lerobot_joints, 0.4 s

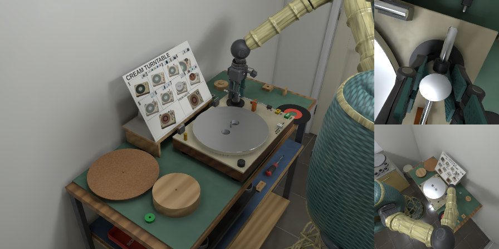R joints 136 43 23 112 -67 -52 43, 684 -336 151, 2 0 -100, -2 -100 0, 36. Torso joints 718. Base. Camera -1 925 1042, 49 -63 -60, -79 -61 -1
{"j1.pos": 135.9, "j2.pos": 42.9, "j3.pos": 23.0, "j4.pos": 111.7, "j5.pos": -66.7, "j6.pos": -51.6, "j7.pos": 42.6, "grip.pos": 32, "t1.pos": 718.5, "forward.pos": 0.0, "left.pos": 0.0, "turn_left.pos": 0.0}

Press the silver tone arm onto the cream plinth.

{"j1.pos": 136.2, "j2.pos": 42.9, "j3.pos": 22.7, "j4.pos": 111.9, "j5.pos": -66.7, "j6.pos": -51.4, "j7.pos": 42.7, "grip.pos": 56, "t1.pos": 717.3, "forward.pos": 0.1, "left.pos": 0.0, "turn_left.pos": 0.0}
